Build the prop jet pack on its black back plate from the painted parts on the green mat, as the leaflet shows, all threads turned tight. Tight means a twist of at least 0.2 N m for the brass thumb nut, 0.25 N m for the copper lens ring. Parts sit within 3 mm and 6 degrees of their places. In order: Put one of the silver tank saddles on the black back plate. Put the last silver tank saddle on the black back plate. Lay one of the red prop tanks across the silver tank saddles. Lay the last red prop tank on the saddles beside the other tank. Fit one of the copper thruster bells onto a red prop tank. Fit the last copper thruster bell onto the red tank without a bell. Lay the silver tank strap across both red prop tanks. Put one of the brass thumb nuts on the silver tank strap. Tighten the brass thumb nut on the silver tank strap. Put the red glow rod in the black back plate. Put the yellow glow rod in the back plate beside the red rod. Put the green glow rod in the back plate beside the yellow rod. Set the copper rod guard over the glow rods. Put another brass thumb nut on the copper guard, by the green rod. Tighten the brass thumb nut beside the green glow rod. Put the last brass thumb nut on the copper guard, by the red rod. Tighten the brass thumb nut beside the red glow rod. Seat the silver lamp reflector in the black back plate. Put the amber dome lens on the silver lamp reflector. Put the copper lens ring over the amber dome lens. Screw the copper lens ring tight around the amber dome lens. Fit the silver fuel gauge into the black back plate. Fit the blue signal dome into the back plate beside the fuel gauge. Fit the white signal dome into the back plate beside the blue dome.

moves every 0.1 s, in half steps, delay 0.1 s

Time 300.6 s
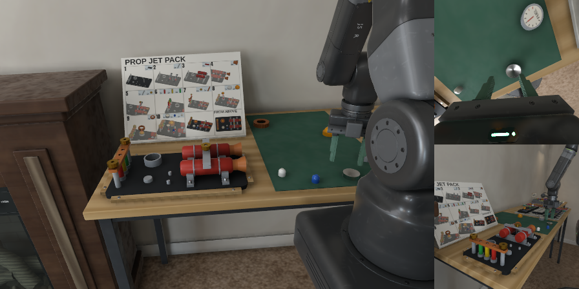C527 R580598405499600500593501462054e566451381

R513522501
hold
hold
hold
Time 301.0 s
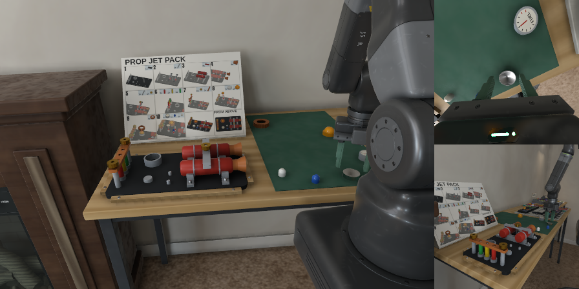C527 R584603405499600500593501462054e569455388

hold
hold
R498500501
hold
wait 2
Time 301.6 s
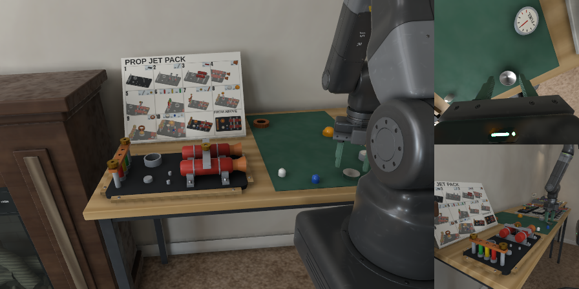C527 R584603405499600500593501462054e568455388

R501508491502502499500
R501516487
R501518491499502498500
R501514497
R499508498
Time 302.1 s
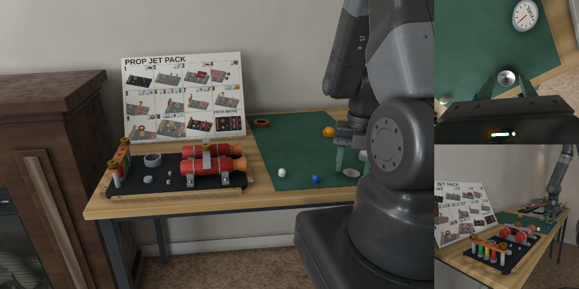C527 R584606404500600500592500461054e568457392

hold
R499500498
hold
R499500498500500500460
R499498498500500500460
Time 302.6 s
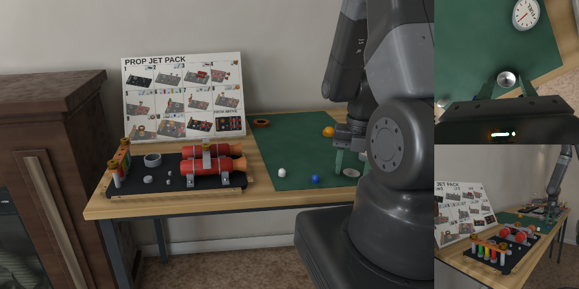C527 R584607404500600500592500461054e568458393

R499498498500500500460
hold
R500500500500500500460
hold
R500496500
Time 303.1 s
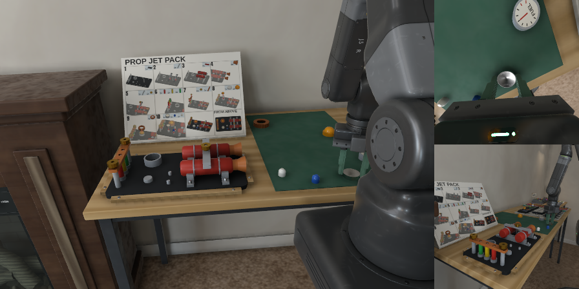C527 R584607404500600500592500461039e568458393

R496480500
R485462500
R457456504
R427458511
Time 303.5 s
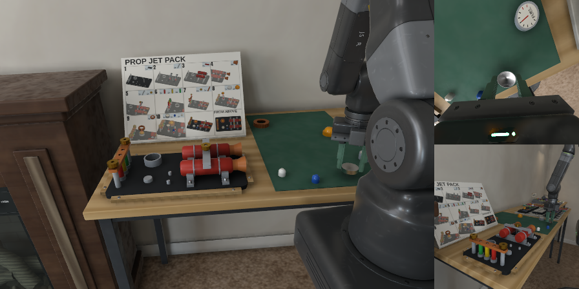C527 R582601404500600500592500461039e567454388

R408462517
R401468517501502502500
R400474518
R400476518
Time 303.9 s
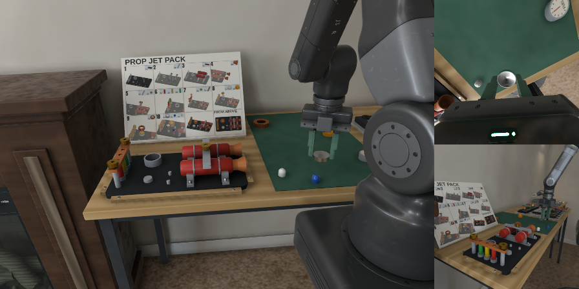C527 R562594408501600500592499460039e556449376

R398476518500502500500
R398476518
R398476518499502503500
R398478518
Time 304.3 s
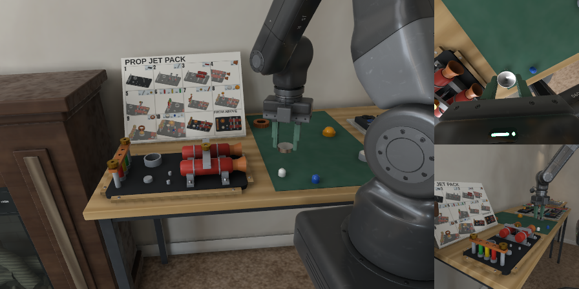C527 R539588411501600500591499459039e547448369

R400478518501502502500
R400478520501502502500
R398480520
R398484518
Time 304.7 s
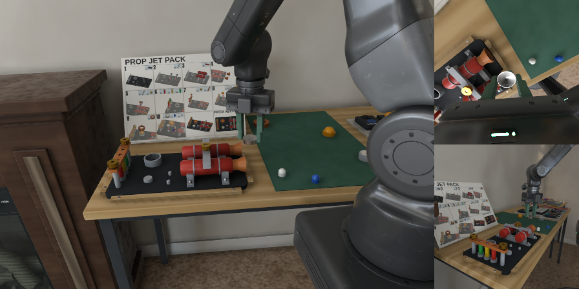C527 R519584415501600500591500458039e539449367

R398488518500502500500
R398492518
R400498518501502502500
R400504520
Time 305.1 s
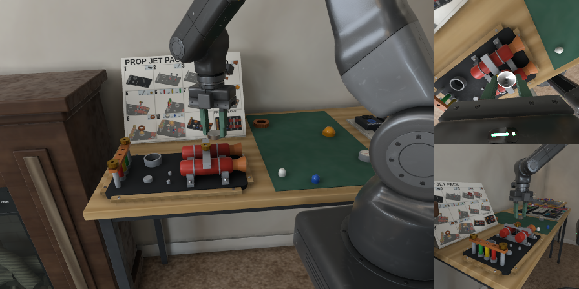C527 R496582419501600500590499457039e529453368

R400512520499502503500
R400518518
R403528516501502502500
R408534517
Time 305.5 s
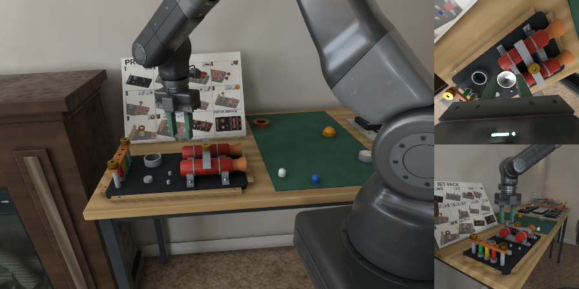C527 R471585424501600500590499456039e516462371

R412540517
R422542515
R445538508
R470532505
